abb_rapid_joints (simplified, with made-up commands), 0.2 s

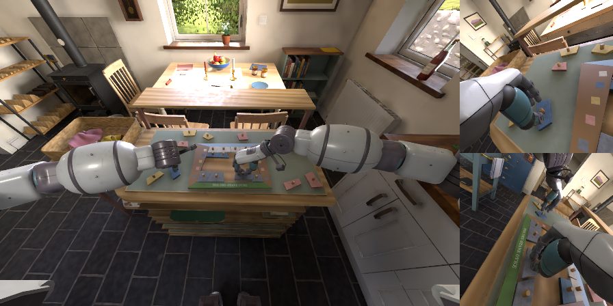R joints 79 52 -90 116 82 -41 -20, 538 -62 71, 2 5 -100, 19 98 5, 0, tips 22 46 153, 33 68 154, 9 66 154. L joints 69 58 -83 125 26 -97 109, 576 278 67, 5 4 -100, -74 -67 -6, 26, tips 22 -35 153, 33 -81 154, 9 -82 154. Torso joints 546. Base. Head 0 49. Camera 136 0 663, 66 0 -75, 0 -100 0
T_ROB_R: MoveAbsJ [79.4,52.3,-90.1,115.7,81.7,-41.4,-20.3], v10, fine, tool0;
T_ROB_R: g_MoveTo 0.5;
T_ROB_R: Set_thumb [21.9,46.1,153.0];
T_ROB_R: Set_index [33.4,67.8,154.3];
T_ROB_R: Set_middle [9.1,66.0,154.5];
T_ROB_L: MoveAbsJ [69.5,57.9,-82.6,124.5,26.2,-96.7,109.5], v10, fine, tool0;
T_ROB_L: g_MoveTo 26.3;
T_ROB_L: Set_thumb [21.7,-34.6,153.0];
T_ROB_L: Set_index [33.5,-81.0,154.5];
T_ROB_L: Set_middle [9.0,-81.5,154.4];
Set_torso [546.4];
Set_base [0.0,0.0,0.0];
Set_head [0.1,48.7];

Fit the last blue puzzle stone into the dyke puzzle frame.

T_ROB_R: MoveAbsJ [79.1,52.1,-90.2,115.1,82.8,-41.2,-22.6], v20, fine, tool0;
T_ROB_R: g_MoveTo 0.3;
T_ROB_R: Set_thumb [21.9,50.5,151.8];
T_ROB_R: Set_index [33.1,65.1,153.6];
T_ROB_R: Set_middle [8.9,63.3,153.3];
T_ROB_L: MoveAbsJ [68.9,57.4,-82.8,124.0,25.5,-96.3,109.7], v20, fine, tool0;
T_ROB_L: g_MoveTo 21.1;
T_ROB_L: Set_thumb [21.7,-37.6,153.0];
T_ROB_L: Set_index [33.4,-76.9,154.5];
T_ROB_L: Set_middle [9.0,-77.5,154.4];
Set_head [0.1,48.6];
